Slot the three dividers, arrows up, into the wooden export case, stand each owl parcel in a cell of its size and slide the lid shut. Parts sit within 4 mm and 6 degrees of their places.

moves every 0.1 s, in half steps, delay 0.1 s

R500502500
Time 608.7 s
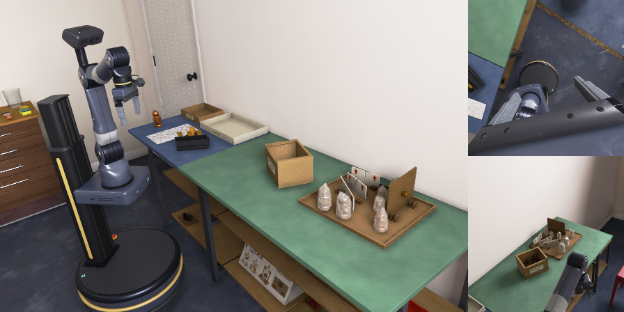C525 R389604578500600501482501402110e336572638

R500498500
R500490500e502488499
R498480501e500476500
R498470501e500466500
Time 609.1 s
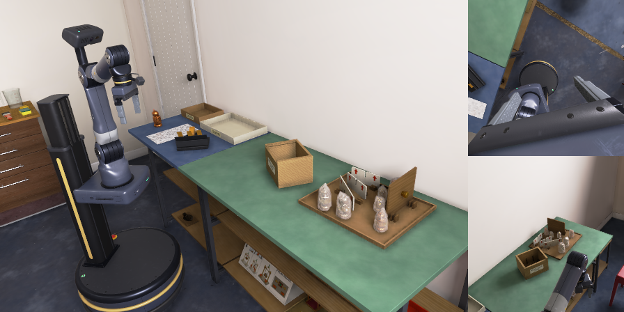C525 R389601578500600501482501402110e336569638

R500460500e501460497
R500452500e503458497
R500452500e503458497
R500460500e501460497
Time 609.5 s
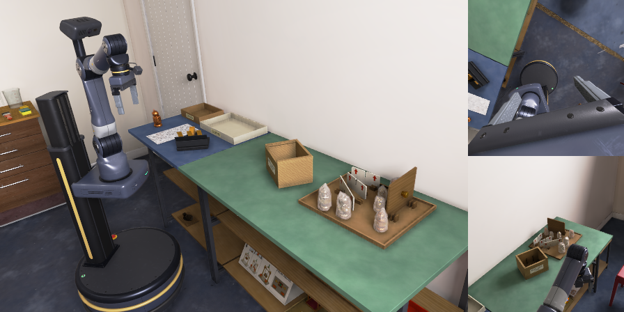C525 R389591578500600501482501402110e336560637

R500462500e502460499
R500464500e502462499
R500466500e500462500
R498464501e502460499
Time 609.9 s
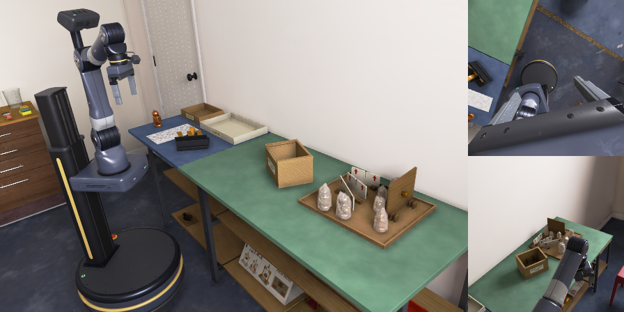C525 R390582578500600501482501402110e336551637

R498464501e500460500
R500462500e502460499
R500462500e501460497
R499464498e502460499
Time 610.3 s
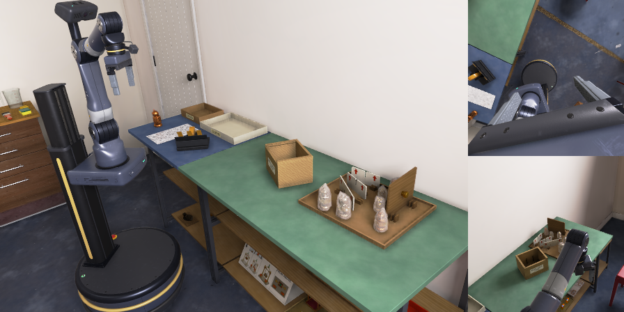C525 R390573578500600501482501402110e336542637

R499462498e501460497
R500460500e502460499
R498462501e500460500
R498464501e500460500
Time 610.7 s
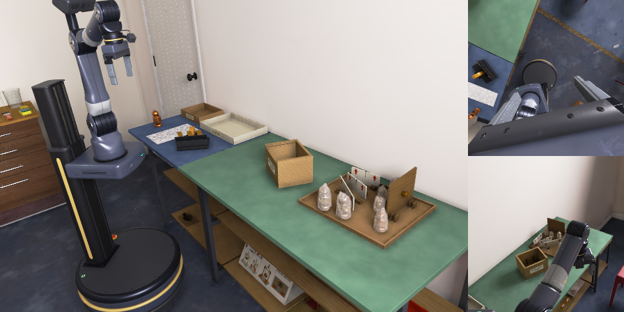C525 R389564578500600501482501402110e336533637

R500464500e500460500
R500470500e500458500
R500480500e499464503
hold
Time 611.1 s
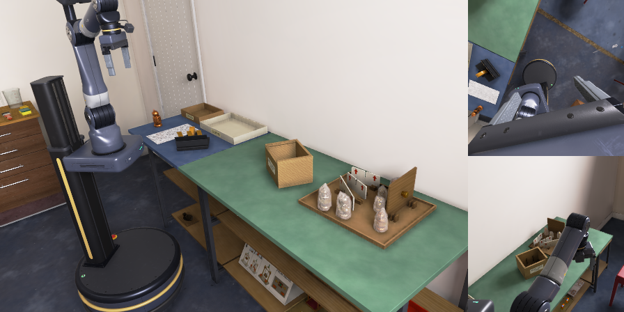C525 R390557578500600501482501402110e336525638

hold
hold
hold
hold
hold
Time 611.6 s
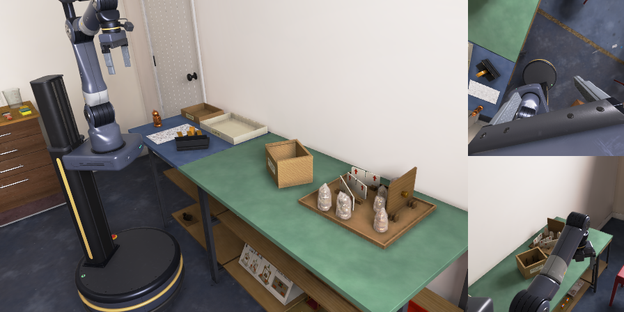C525 R390557578500600501482501402110e336524638

B502497501
B505493503
B508489505
B511485507
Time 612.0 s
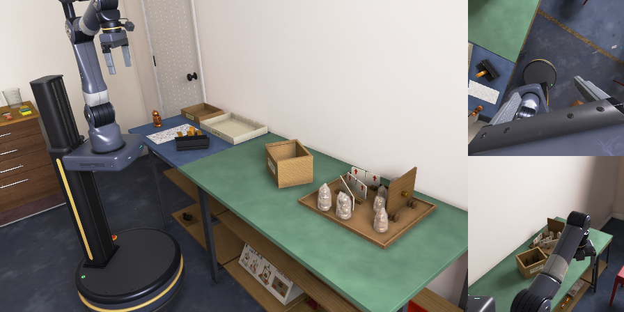C525 R391557576500600501483501401110e337524635

B514480510
B516476511
B519472513
B522469514
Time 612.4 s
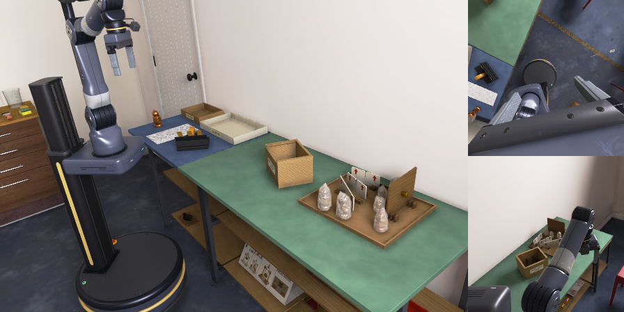C525 R399557567500600501487501401110e343524624

B525466516
R501502497 B526463518
B529459520
B531456520
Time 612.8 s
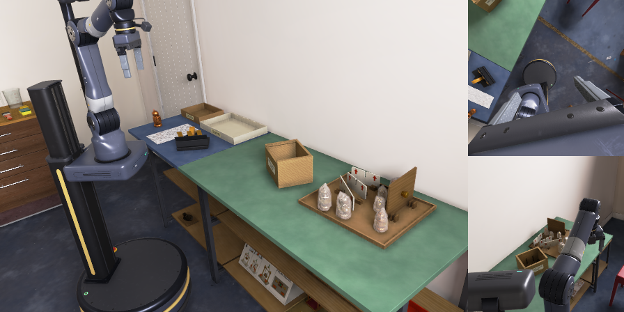C525 R412556553500600501492501400110e353524607

B534453522
B536450524
B538448525
B538447525
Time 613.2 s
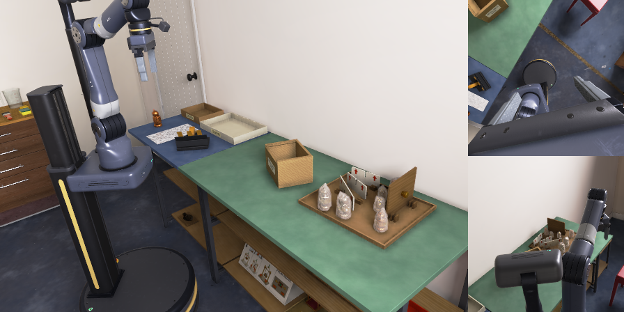C525 R430557536500600501499501400110e367524586

B540445526
B541443527
B542442527
B543441528
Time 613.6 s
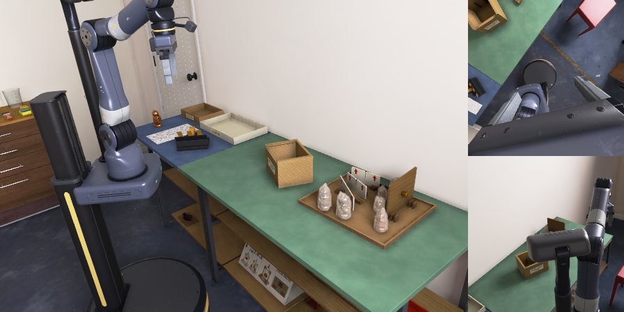C525 R452556519500600501507501400110e386524563

B543440528
B542441528
B544440529
B544441528
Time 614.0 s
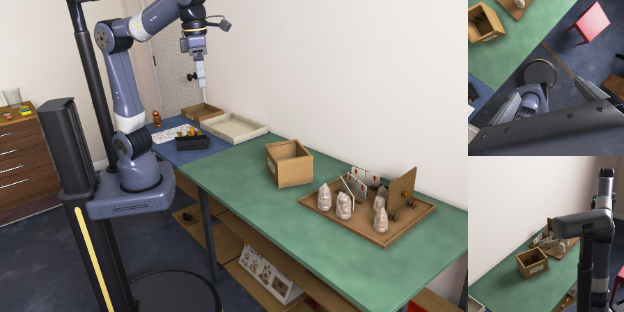C525 R477556502500600501516501401110e407524540

B542442527
B540444527
B541443527
B539446526
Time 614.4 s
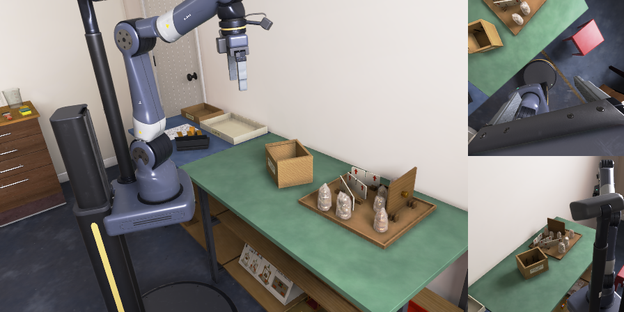C525 R503556487499600501524501403110e430524520

B538448525
B536450524
B534452522
B533453521
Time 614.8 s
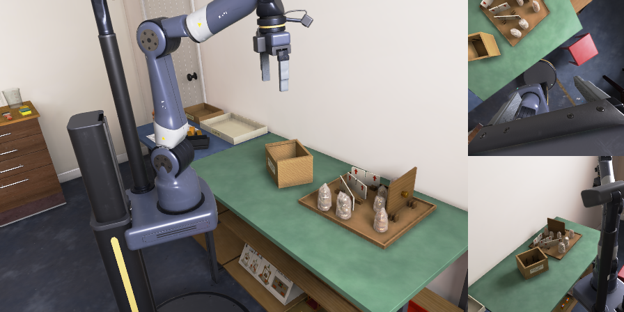C525 R526556477500600500531501405110e451524504

B531456520
B529460519
B526464518
B524467516
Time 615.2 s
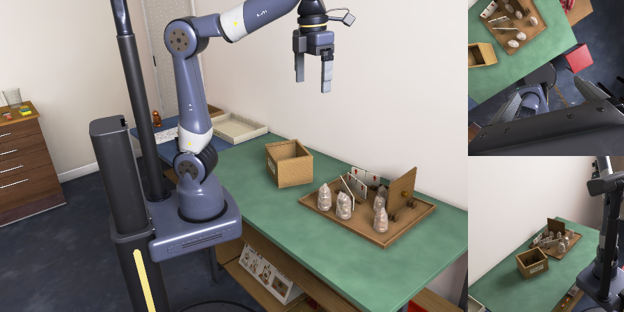C525 R546556470499600500537501407110e469524492

B520471514
B518474512
B516477511
B513482508
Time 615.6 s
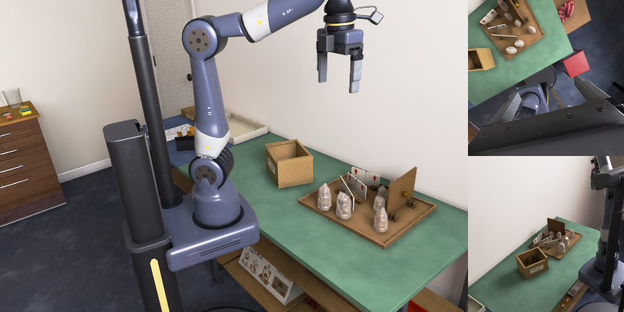C525 R559557465499600501541501409110e481524485

B510487506
B506491504
B503494503
hold
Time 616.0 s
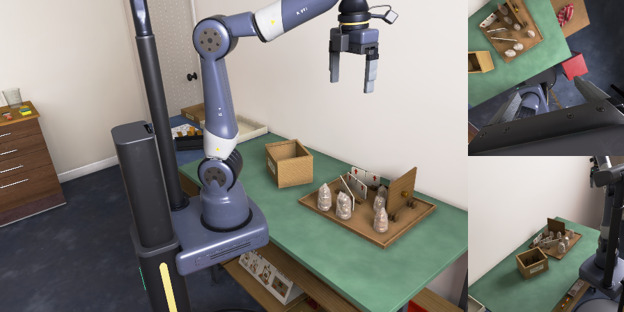C525 R564556464499600501542501409110e486524482

hold
hold
hold
hold
R505514513500504500500
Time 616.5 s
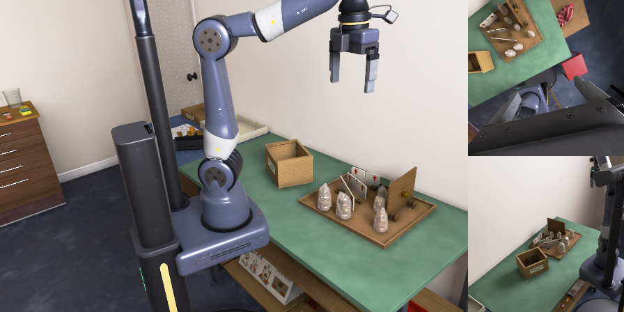C525 R563556464499600500542501409110e486524482

R512526532500510500500
R519540550500518500500
R525550565500522500500
R531556574500524500500
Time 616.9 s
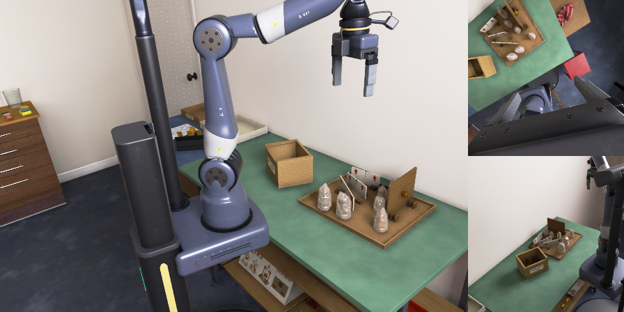C525 R567563472499600500533500406110e486524483

R531560576502526499500
R529560577501526497500
R529560577501526497500
R529560577502526499500
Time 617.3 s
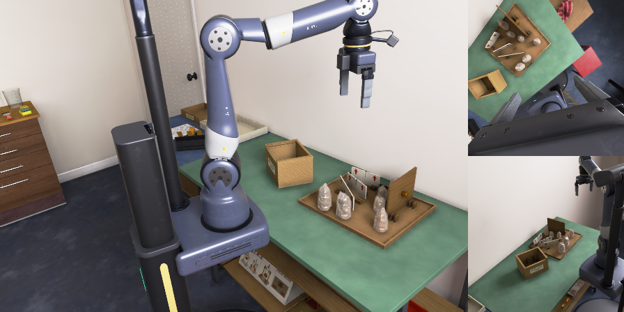C525 R573575489500600500514500401110e490525484

R531560576502526499500
R532560578502528499500
R529560575502526499500
R529560575500526500500
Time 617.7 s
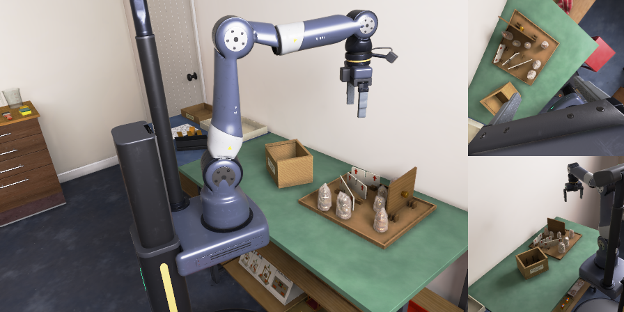C525 R580588506499600500493500400110e499526488

R529560577500526500500
R531560574502526499500
R529560575502526499500
R528556573501524497500
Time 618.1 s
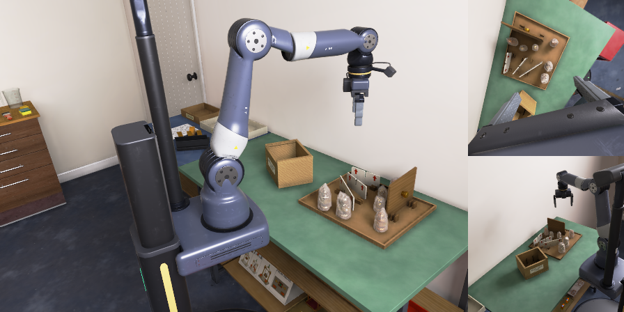C525 R587602523499600500473500404110e510530495

R525550565501522497500
R519538549502518499500
R511526530502512499500
R505512513
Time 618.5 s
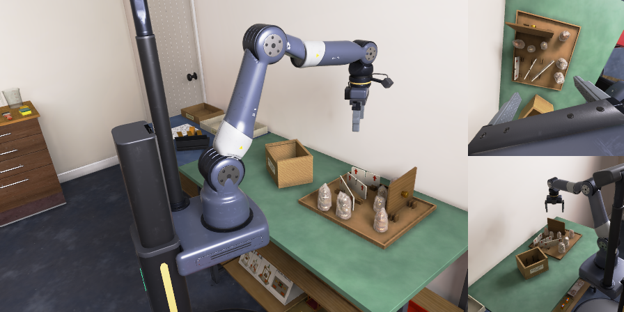C525 R592611536500600500459500409110e517535501

R501504502
hold
hold
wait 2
R497502497
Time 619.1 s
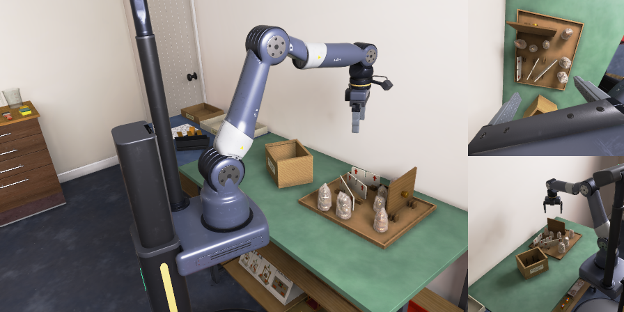C525 R592612537500600500458500409110e518535502

hold
hold
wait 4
R505516507500504500460
R512532519500508500460
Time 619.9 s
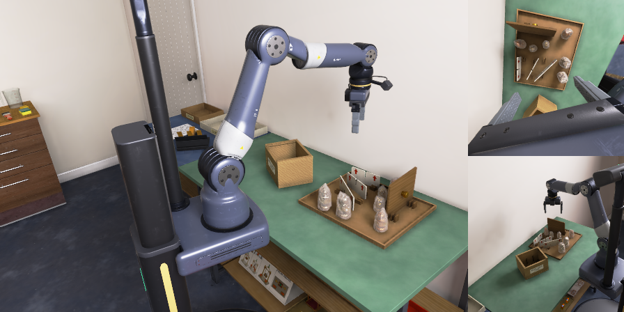C525 R592612537500600500457500410109e518535502

R519554531500512500460
R525568542500516500460
R529576549500520500460
R531578548500520500460
